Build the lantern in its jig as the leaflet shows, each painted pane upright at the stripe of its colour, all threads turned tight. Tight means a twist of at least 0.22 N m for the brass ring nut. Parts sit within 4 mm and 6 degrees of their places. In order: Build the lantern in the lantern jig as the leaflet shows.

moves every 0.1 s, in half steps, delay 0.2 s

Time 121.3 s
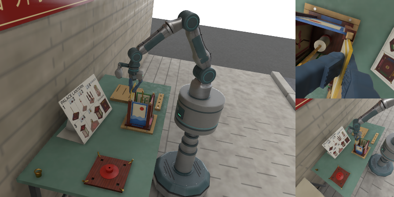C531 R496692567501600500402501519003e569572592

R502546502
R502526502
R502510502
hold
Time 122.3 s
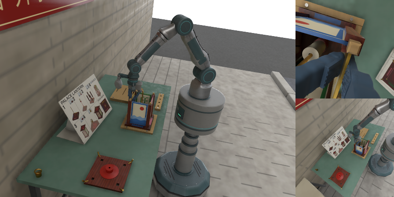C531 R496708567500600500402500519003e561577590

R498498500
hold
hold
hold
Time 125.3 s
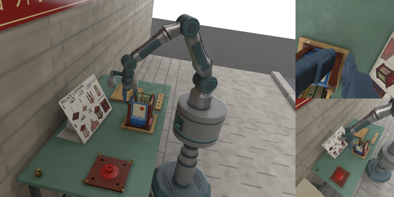C531 R488689531501600500402500519016e563571556

B530566501
B531567500
B531567500
B531567500
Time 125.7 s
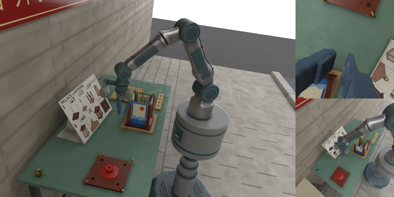C531 R482689497501600500402500519016e556571519

B531566500
B530564500
B528562500
B527559500
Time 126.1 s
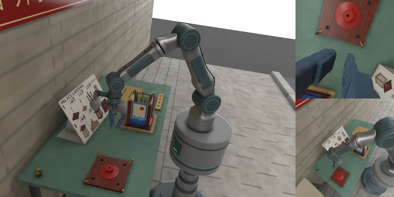C531 R476689466501600501402500519016e550571488

B526555500
B524551500
B521547500
B519542500
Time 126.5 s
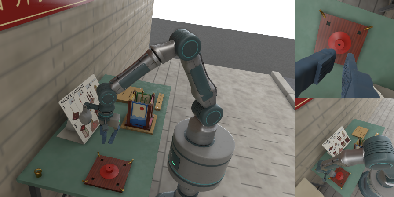C531 R471689443500600501402500519016e546571468

B516536500
B514530500
B511523500
B508517500
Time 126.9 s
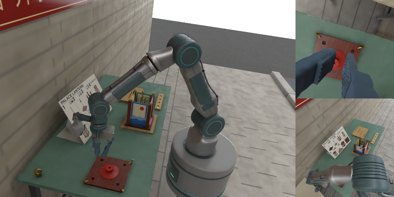C531 R467689421501600501402500519016e542571445

B504510500
B502504500
hold
hold
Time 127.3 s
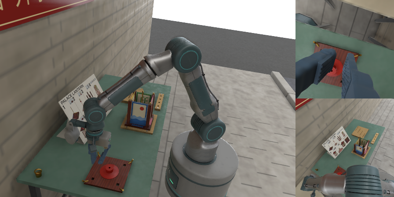C531 R466689414501600501402500519016e541571440

R502498500
hold
hold
R503500504500500500503
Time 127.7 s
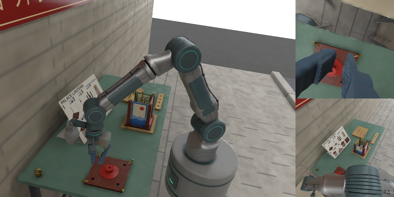C531 R466689415501600501402500519016e541571440

R503510514
R504526530500500500510
R508548551
R509564568500500502508
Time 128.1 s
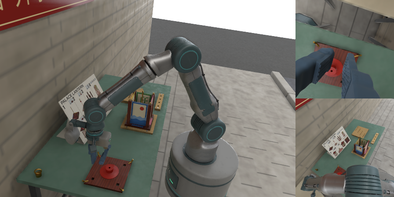C531 R466690416501600501402501519023e540571441

R511574579
R510578584500500500509
R510578584
R511578581500500502508
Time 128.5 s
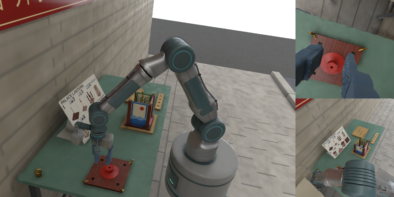C531 R467703429500600501402500519036e536573444

R511574577500500502500
R510568571500500502503
R507552556
R505532538
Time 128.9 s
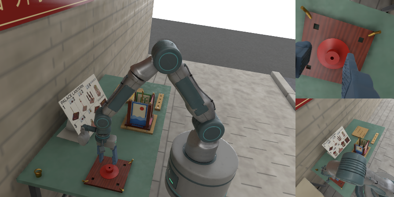C531 R469722448500600499402500519056e524581453

R505514517
hold
hold
hold
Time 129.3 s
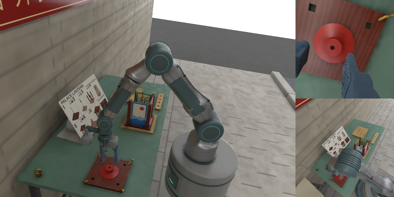C531 R470728455500600499402500519056e522583456

hold
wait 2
R501496496
hold
hold
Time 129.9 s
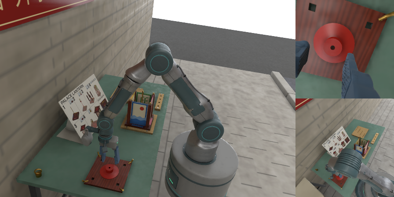C531 R470728455500600500402500519056e522583455

hold
R506518499500500498497
R508540499500498498495
R506560499
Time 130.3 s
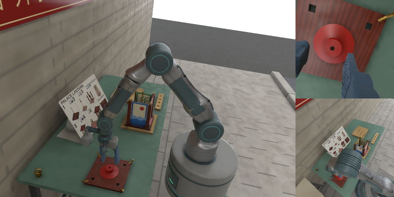C531 R470728454500600500402500519056e522583455

R506566501
R508552501500500500495
R508528499
R506508497
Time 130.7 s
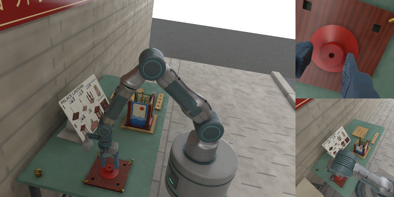C531 R471741454501600500402501518047e513592455

hold
R502498500
R502498500500500500460
R502498500500500500460
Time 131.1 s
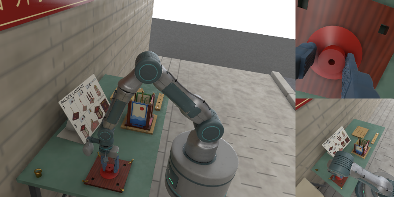C531 R472744454501600500402501518046e512593455

R502498500500500500490
R502498500500500500490
R502498500500500500490
hold
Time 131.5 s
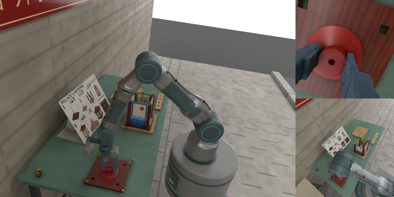C531 R472744454501600500402501518039e512593455

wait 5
R502478500
R505456505500504500500
R514434530500514502500
R525422558500526500500
R533420581500534500500
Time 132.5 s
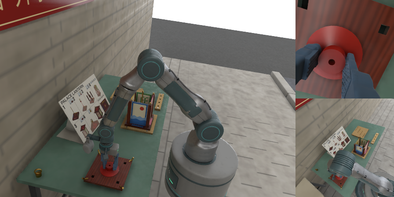C531 R472738455501600500402501520039e515590455

R535424592502538499500
R537426595502542499500
R538426595501542497500
R538426595501542497500
